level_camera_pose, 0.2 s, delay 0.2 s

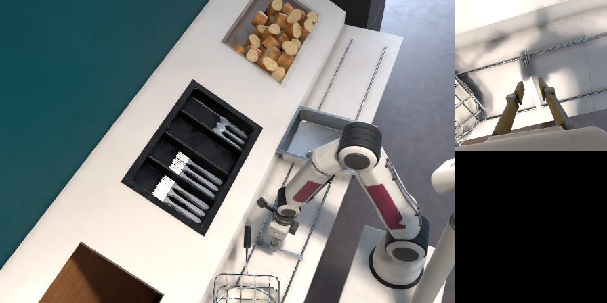R 69 1584 914, -12 99 9, 46 -2 89, 37. Camera 1643, -5 77 64, 100 6 0
R517896478488599509546498589037

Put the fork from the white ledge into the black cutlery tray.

R522895479500600500542500591037
